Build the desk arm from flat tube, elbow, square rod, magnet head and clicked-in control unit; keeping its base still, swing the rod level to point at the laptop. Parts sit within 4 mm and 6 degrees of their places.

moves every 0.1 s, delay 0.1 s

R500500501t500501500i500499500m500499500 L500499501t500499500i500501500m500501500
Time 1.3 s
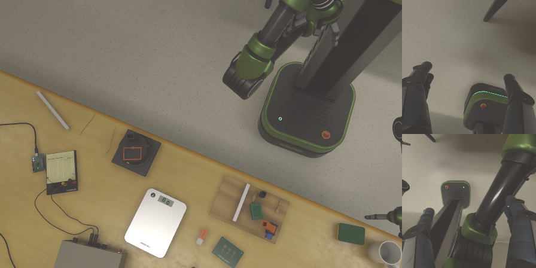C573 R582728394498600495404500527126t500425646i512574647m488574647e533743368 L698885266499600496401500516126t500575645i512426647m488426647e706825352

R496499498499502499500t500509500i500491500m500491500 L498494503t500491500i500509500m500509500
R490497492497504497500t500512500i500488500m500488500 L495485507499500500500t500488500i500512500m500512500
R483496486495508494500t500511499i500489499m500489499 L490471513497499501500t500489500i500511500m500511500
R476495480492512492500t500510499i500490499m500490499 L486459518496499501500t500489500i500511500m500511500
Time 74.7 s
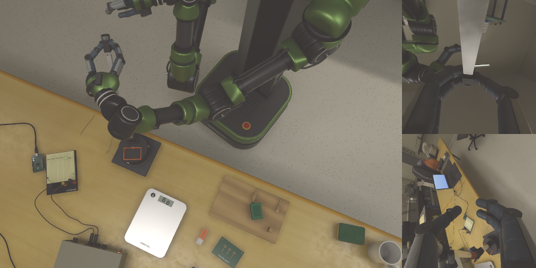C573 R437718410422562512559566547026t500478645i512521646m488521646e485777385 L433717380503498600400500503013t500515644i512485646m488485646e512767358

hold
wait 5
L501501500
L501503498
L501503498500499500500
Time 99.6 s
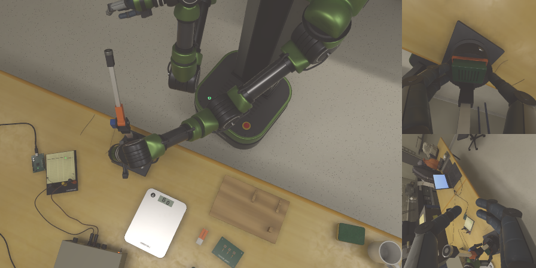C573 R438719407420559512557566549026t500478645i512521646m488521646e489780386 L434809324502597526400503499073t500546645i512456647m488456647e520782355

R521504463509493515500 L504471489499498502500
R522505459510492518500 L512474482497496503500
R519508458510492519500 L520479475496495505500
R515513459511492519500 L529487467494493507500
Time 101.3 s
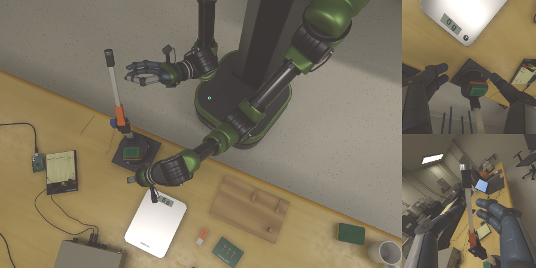C573 R447735367400500498498560580026t500478645i512521646m488521646e505822422 L453799299482598511403484482076t500547645i512454647m488454647e534793346

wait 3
R501499501
hold
hold
R492499500
R483500500
R476500500
R475500500
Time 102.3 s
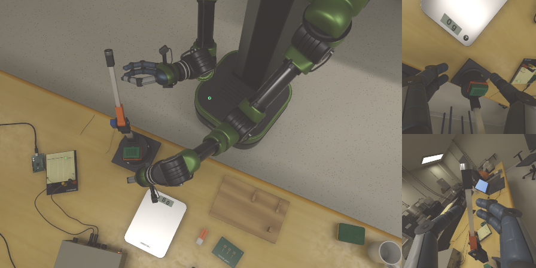C573 R444735367400500498498560580026t500478645i512521646m488521646e503822422 L453799299482598511403484482076t500547645i512454647m488454647e534792346

R478500501
R482499501
R490499501
R496499501
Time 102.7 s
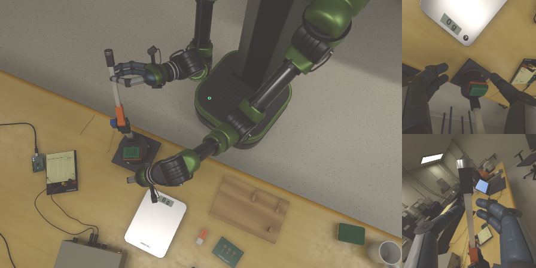C573 R436736367400500498499560580026t500478645i512521646m488521646e499822422 L453799299482598511403484482076t500547645i512454647m488454647e534793346

hold
Rt500503500i500496500m500496500
Rt500504500i500495500
Rm500495500
Rt500504500i500495500m500495500
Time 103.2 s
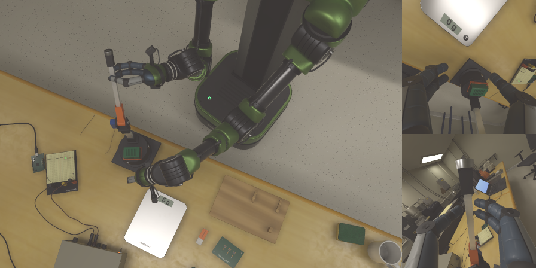C573 R435736366400500498498560580018t500481645i512517646m488517646e498822422 L453799299482598511403484482076t500547645i512454647m488454647e534793346

Rt500504500i500495500m500495500
Ri500495500m500495500
Rt500504500i500495500m500495500
Rt500499500i500498500m500498500
Rt500504499i500497499m500497499
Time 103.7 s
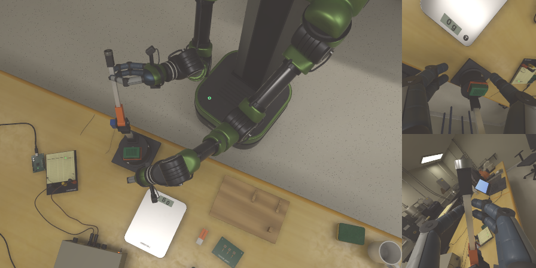C573 R435736366400500498498560580011t500484645i512512647m488512647e498822422 L453799299482598511403484482076t500547645i512454647m488454647e534793346

Rt500509496i500494497m500494497
Rt500513495i500491496m500491496
hold
Ri500491496m500491496
hold
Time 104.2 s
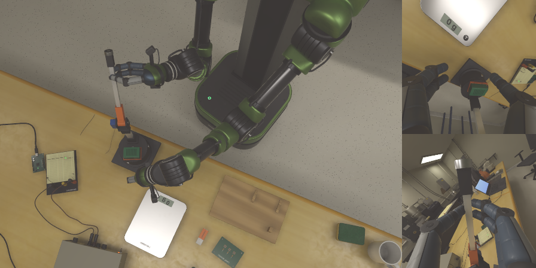C573 R435736367400500498498560580008t500486645i512511646m488511646e498822422 L453799299482598511403484482076t500547645i512454647m488454647e534793346

hold
R496502504497497500500
R491504507495494499500
R486507509493490499500
R484509510492488499500
R481510510491487499500 L500499501
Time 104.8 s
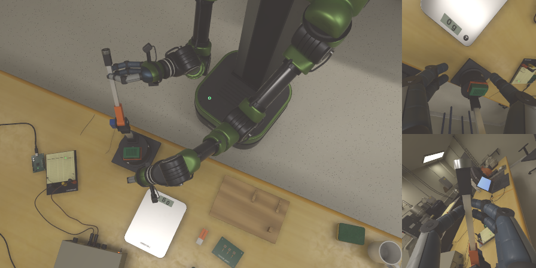C573 R432737368401501490493565576008t500486645i512511646m488511646e495825428 L453799299482598511403484482076t500547645i512454647m488454647e534792346

R480511509491487498500
R480511507491487498500
R480511506491486497500
R479511504491486497500
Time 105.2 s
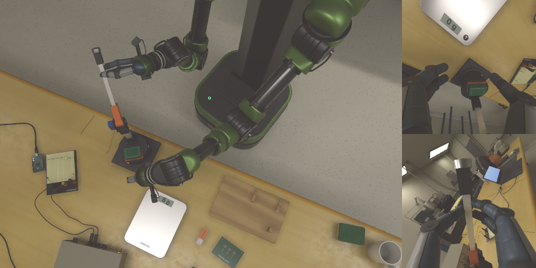C573 R426740371403501476484572567008t500486645i512511646m488511646e492828435 L453798299482598511403484482076t500547645i512454647m488454647e534792346

R479511503491487497500
R479512502491487497500
R478512501491487496500
R478513500491487495500
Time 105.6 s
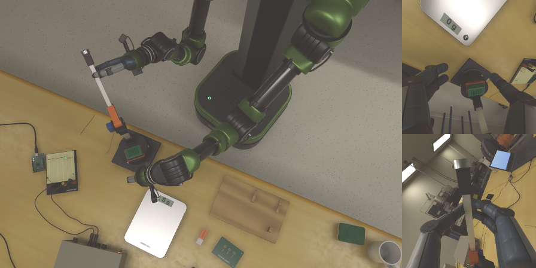C573 R418744372408500460476580556008t500486645i512511646m488511646e490830443 L453798299482598511403484482076t500547645i512454647m488454647e534792346

R478513498492487495500
R478513497492487495500
R478513496492486495500
R478513495492487494500
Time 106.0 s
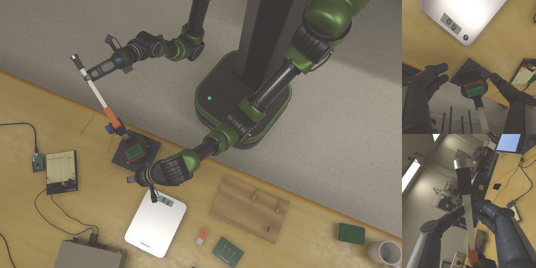C573 R410749371417501444473587541008t500486645i512511646m488511646e487831449 L453798299482598511403484482076t500547645i512454647m488454647e534792346

R478512493493487494500
R479512491493487494500
R480512490493487494500
R481513490493487493500
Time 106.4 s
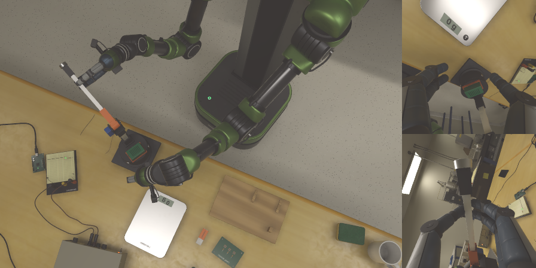C573 R402754368428501431474592529008t500486645i512511646m488511646e483831451 L453798299482598511403484482076t500547645i512454647m488454647e534792346

R482512489494487493500
R482512487494487493500
R483512486494487493500
R484512485495487492500
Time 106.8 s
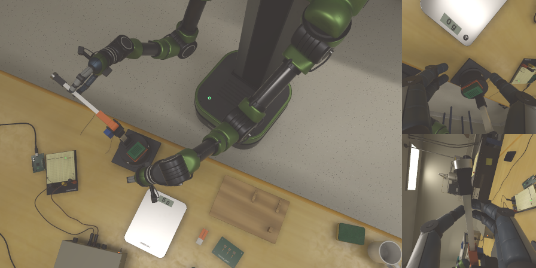C573 R396758364439501421477596519008t500486645i512511646m488511646e479830450 L453798299482598511403484482076t500547645i512454647m488454647e534792346

R485512484495487492500
R486512483495487492500
R487513482496487492500
R488513481496487492500
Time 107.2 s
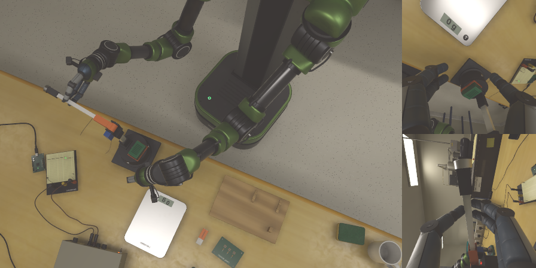C573 R390762358453501412485598509008t500486645i512511646m488511646e474827449 L453798299482598511403484482076t500547645i512454647m488454647e534792346

R489512481497488492500
R491510483497490493500
R494508487498492494500
R497505492
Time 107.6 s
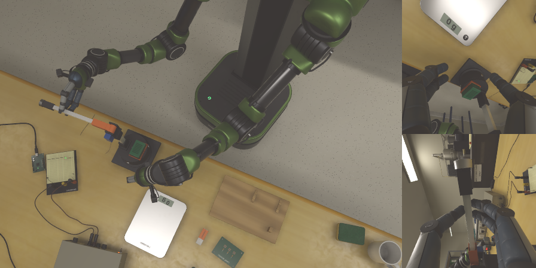C573 R386767350468501405495600502008t500486645i512511646m488511646e467824445 L453799299482598511403484482076t500547645i512454647m488454647e534792346

hold
R501499499500499500500
R501499500
hold
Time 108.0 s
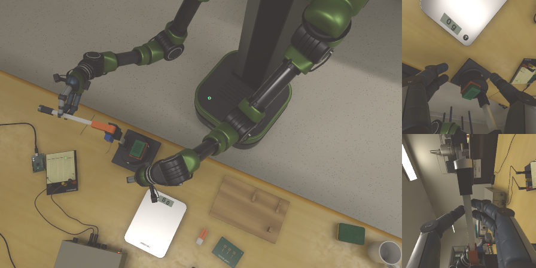C573 R385769348471501404497600502008t500486645i512511646m488511646e466823445 L453798299482598511403484482076t500547645i512454647m488454647e534792346

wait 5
R502499499
hold
hold
R501499500
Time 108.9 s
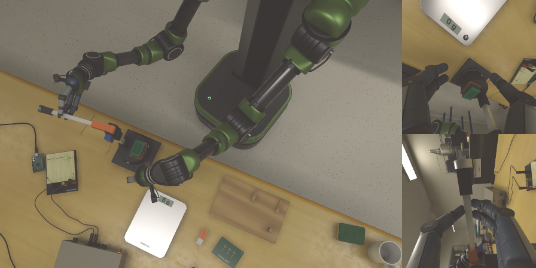C573 R385769348471501404497600502008t500486645i512511646m488511646e466823445 L453798299482598511403484482076t500547645i512454647m488454647e534792346

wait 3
R501499499
R501499499500499500500
R501499500500500500500
R502500504500502499500
R504502507499504498500
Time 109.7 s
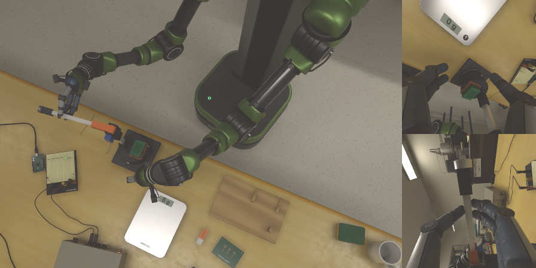C573 R385769348471501404497600502008t500486645i512511646m488511646e466823444 L453799299482598511403484482076t500547645i512454647m488454647e534792346

R505502509499505498500
R505503509499505498500
hold
R503500503500502499500
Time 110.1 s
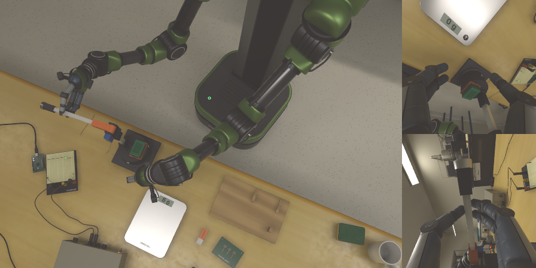C573 R386770351466500406500600501008t500486645i512511646m488511646e470825447 L453798299482598511403484482076t500547645i512454647m488454647e534792346

Rt500512495i500492497m500492497
hold
hold
R502500500
R502501500
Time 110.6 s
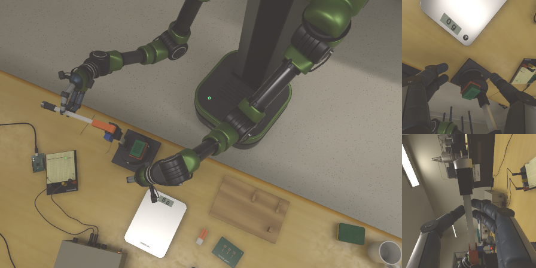C573 R386770351465501406500600501008t500486645i512511646m488511646e470826447 L453799299482598511403484482076t500547645i512454647m488454647e534792346

R501501500499500499500
hold
hold
hold
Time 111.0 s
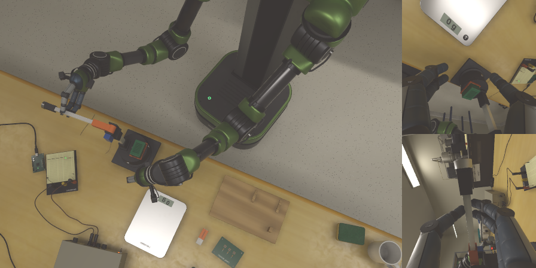C573 R386770351465500406501600500008t500486645i512511646m488511646e471826447 L453799299482598511403484482076t500547645i512454647m488454647e534792346

hold
Rt500506498i500496499m500495499
Rt500499500i500499500m500499500
Rt500498500i500501500m500501500
Rt500498500i500503500m500503500
Rt500497500i500504500m500504500
Ri500504500m500504500
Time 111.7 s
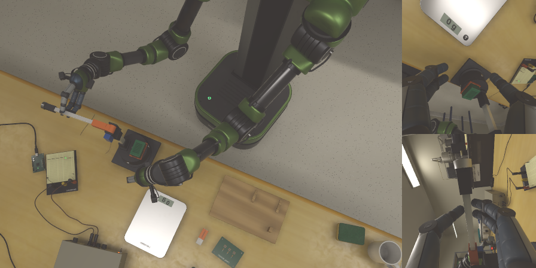C573 R386770351465500406501600500014t500483645i512514647m488514647e471826447 L453799299482598511403484482076t500547645i512454647m488454647e534792346

Ri500504500m500504500
Ri500503500m500503500
Rt500499500
Ri500502500
Ri500501500m500501500
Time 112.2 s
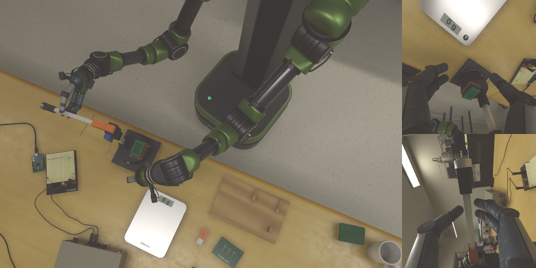C573 R386770351465500406501600500021t500480645i512519647m488518647e471826447 L453799299482598511403484482076t500547645i512454647m488454647e534792346

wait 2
R505499509t500496500i500504500m500504500
R508499518t500495500
R512499529t500488500i500512500m500512500
R514498534t500482500i500519500m500519500
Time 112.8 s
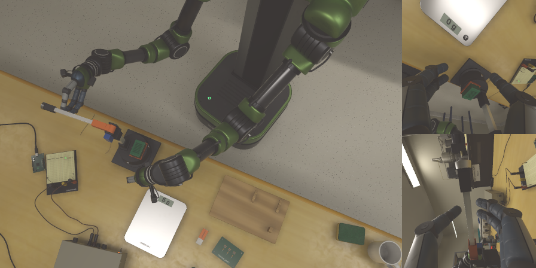C573 R388771357465500406501600500032t500474645i512524647m488524647e473828450 L453799299482598511403484482076t500547645i512454647m488454647e534792346

R515498537t500482500i500519500m500519500
R514499536
R512499530t500494500
R510499522
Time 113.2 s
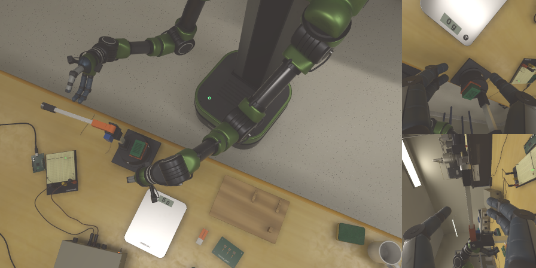C573 R393770369465500406501600500068t500457645i512542647m488542647e479831456 L453798299482598511403484482076t500547645i512454647m488454647e534792346

R506498513
hold
hold
hold
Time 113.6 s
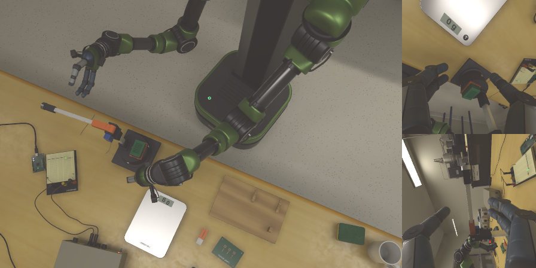C573 R394770372465500406501600500069t500456645i512542647m488542647e481832458 L453799299482598511403484482076t500547645i512454647m488454647e534792346

hold
hold
hold
hold
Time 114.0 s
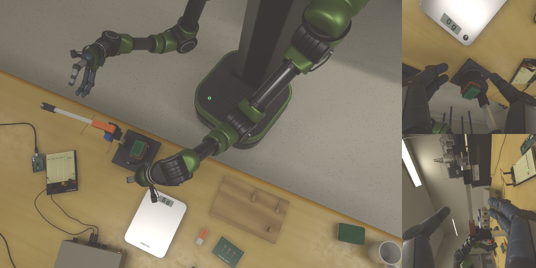C573 R394770373465500406501600500069t500456645i512542647m488542647e481832458 L453798299482598511403484482076t500547645i512454647m488454647e534792346

hold
hold
hold
hold
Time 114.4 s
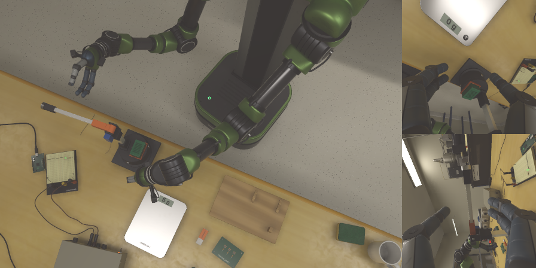C573 R394770372465500406501600500069t500456645i512542647m488542647e481832458 L453799299482598511403484482076t500547645i512454647m488454647e534792346

done
